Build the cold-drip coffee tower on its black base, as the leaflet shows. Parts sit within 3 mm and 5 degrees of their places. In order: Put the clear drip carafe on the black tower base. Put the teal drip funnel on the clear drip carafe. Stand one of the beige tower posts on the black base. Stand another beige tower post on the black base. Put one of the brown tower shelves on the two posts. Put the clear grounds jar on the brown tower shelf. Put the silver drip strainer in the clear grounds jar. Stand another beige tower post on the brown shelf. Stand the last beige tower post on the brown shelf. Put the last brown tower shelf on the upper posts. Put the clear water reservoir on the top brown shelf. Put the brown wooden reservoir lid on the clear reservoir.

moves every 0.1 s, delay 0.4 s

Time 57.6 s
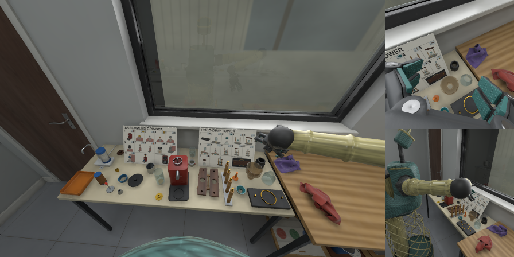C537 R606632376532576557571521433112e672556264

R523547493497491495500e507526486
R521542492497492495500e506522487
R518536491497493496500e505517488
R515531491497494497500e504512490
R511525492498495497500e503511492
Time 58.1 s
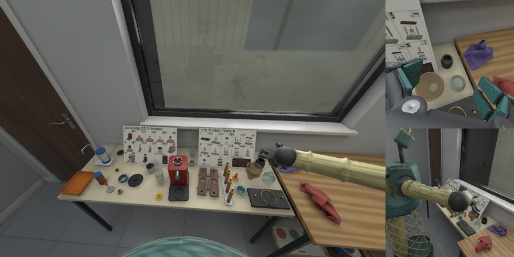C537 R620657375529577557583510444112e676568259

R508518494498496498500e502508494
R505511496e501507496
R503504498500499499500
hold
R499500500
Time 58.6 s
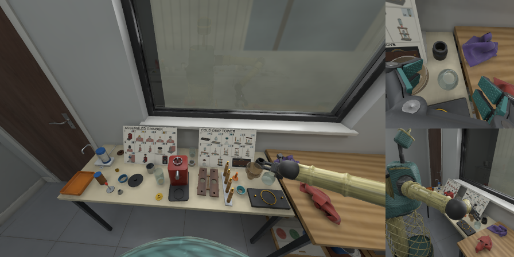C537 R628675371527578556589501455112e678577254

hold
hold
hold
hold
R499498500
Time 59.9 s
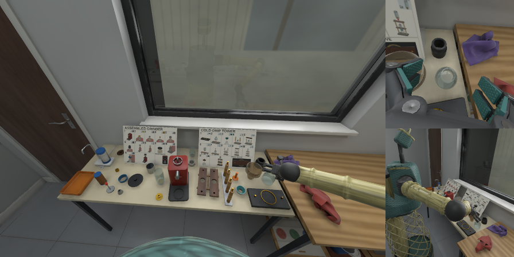C537 R629677370527578556590500456112e679579252

R499500500
hold
hold
hold
R502506504
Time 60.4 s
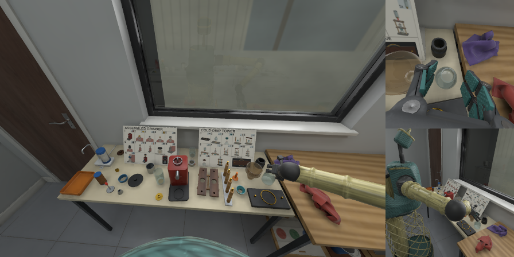C537 R629677370527579555590500456064e679579252

R504514509
R505518512
R506518513
R504514510
R502509506
R501504503
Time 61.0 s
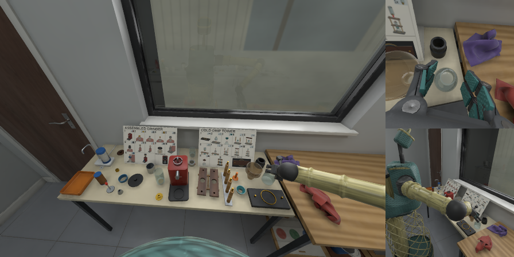C537 R631681373527579555590500456064e678580254

hold
hold
hold
R499500500500500500469
hold
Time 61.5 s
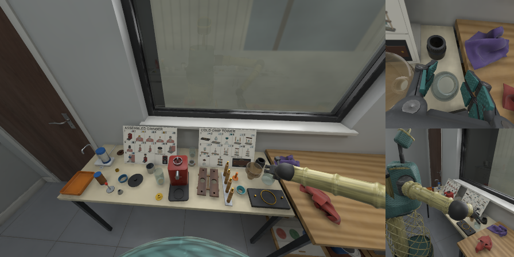C537 R633687377527579555590500456064e676582259

hold
hold
hold
hold
hold
hold
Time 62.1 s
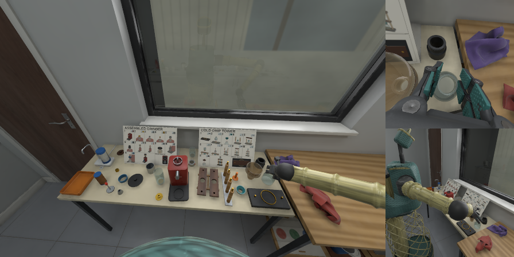C537 R633687377527579555590500456041e676582259

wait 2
R499490499
R499482497
R497480493
R494482489
R491486484
R490489479
R486491469
R482491460
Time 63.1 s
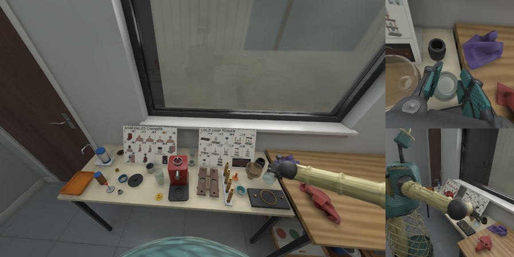C537 R632680375527579555590500456041e677580257

R480493457
R481497460e506508477
R484502468500501500500e504508483
R488507476
R493509486
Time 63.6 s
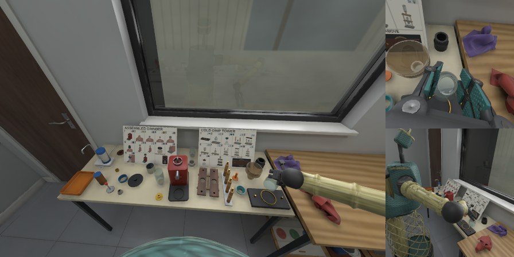C537 R623674356527578556590500456041e681578244

R496509494
R498506498
hold
hold
hold
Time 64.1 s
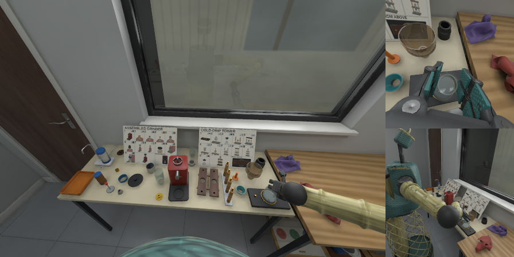C537 R618678345528578556590500455041e682582239

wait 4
R499499501
R499498502
R499499501
R500501500
R500503500
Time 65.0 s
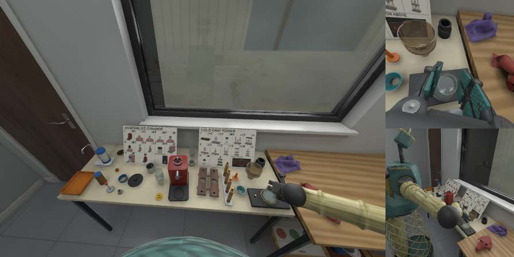C537 R618678345528578556590500455041e682582239

R499505500
R499505500
R500505500
R500505500
R499505500
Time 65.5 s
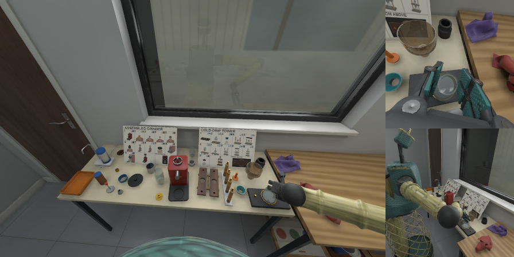C537 R618679346528578556590500455041e681582240

R499499500
hold
hold
hold
hold
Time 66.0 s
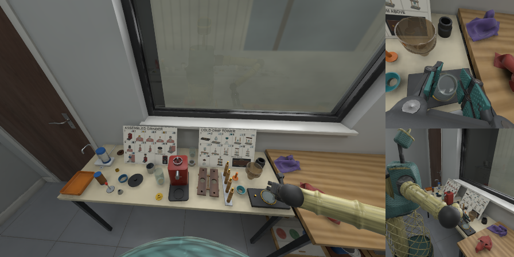C537 R618681346528578556589500455041e681583241

hold
R500500500500500500521
hold
hold
hold
hold
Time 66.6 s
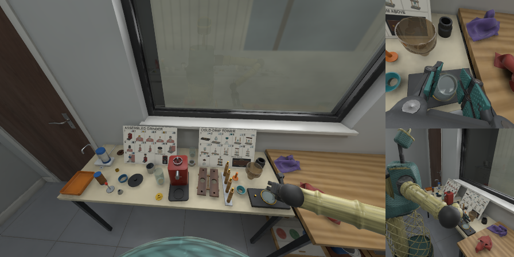C537 R618681346528578556590500455041e681583241

hold
R497491495
R494482491500499500500
R491477491500497500500
R488479493500495500512
R487487498500492499500
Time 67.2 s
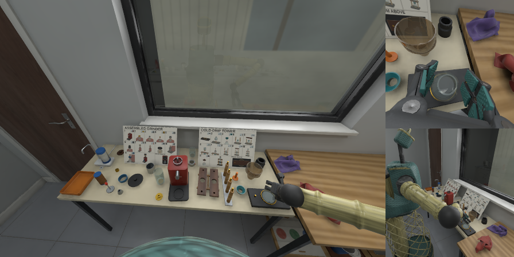C537 R618681346528578556590500455063e681583241

R486495503499490500500
R484500505499488500500
R481501506499486500500
R479502507500484500500
R478503508500482500500
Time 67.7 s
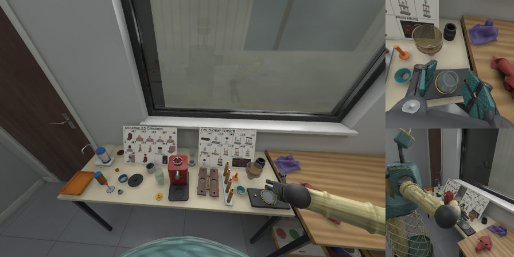C537 R613672342523578558593500463073e682579236

R478505508499481500500
R478507508499481500500
R478508507499481500500
R479509507500481501500
R480511507500481501500e497497513
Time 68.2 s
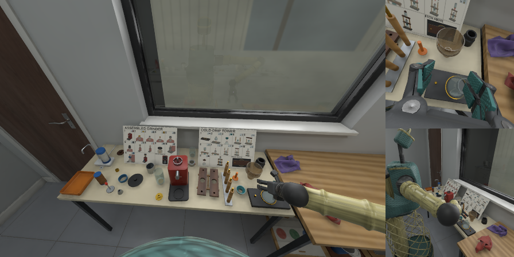C537 R603673346507579561599499489075e682578240

R480513506499481500500e495495519
R481515506499481500500e493493523
R482515506499482500500
R483515505499482500500
R483515505499483500500
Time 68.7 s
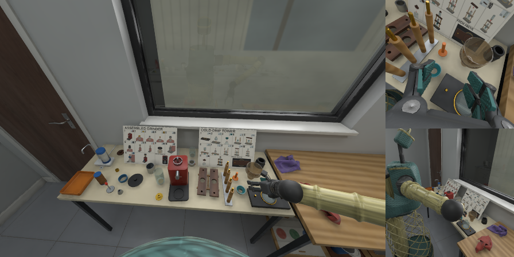C537 R591677350486580559597499525075e680575247

R485517506499486500500
R487518506499489500500
R491516504500493500500
R495512503
R498506501
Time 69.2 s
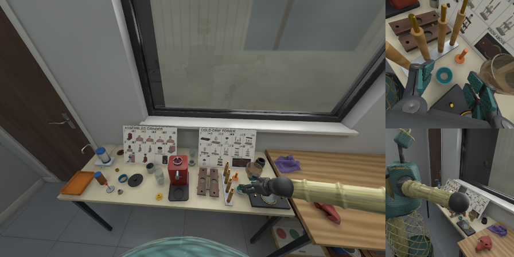C537 R581687353466581548581500558075e674568265

hold
hold
R498508503
R498516506
R497521507
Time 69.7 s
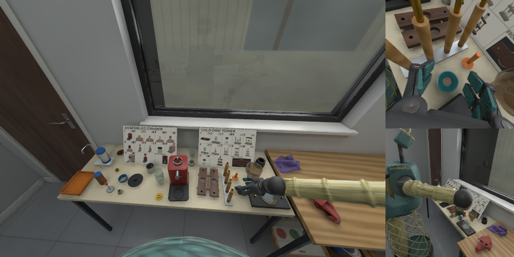C537 R578693355462581545576500565075e671570271

R496521507
R496517505
R497511503500500500500
R498505501
hold
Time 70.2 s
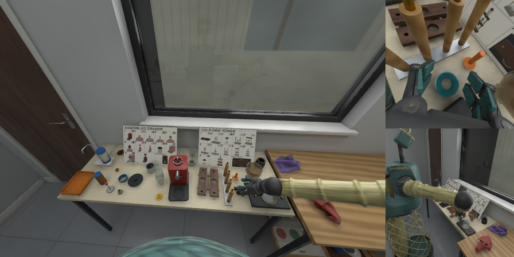C537 R577700358462581545576500565075e670577275

hold
hold
R500500500500500500477
hold
hold
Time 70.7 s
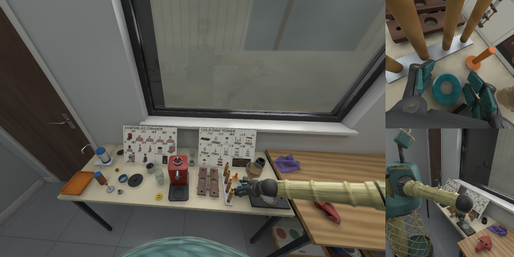C537 R576705359462581545576500565075e669580276

R499499500
hold
hold
hold
hold
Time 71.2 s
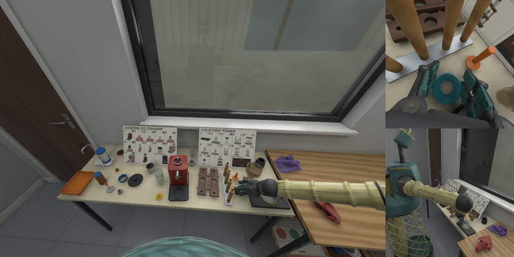C537 R576704359462581545576500565056e669580276

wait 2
R500491500
R501481499500501500500
R503477499500504500500
R505477499500507500500
R507479499500508500500
R509481499500510500500
R512480499500513500500
R515476499500515500500
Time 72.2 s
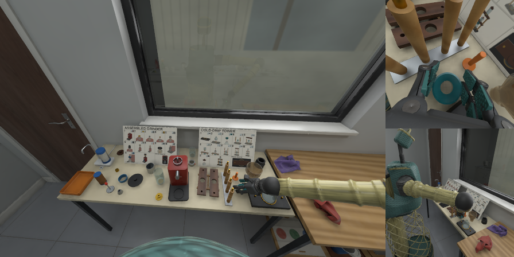C537 R576698359463581546578500563056e670576274

R518475498500517500500
R520477497500518500500
R521479497500517500500
R523481497500517499500
R526485497500518499500
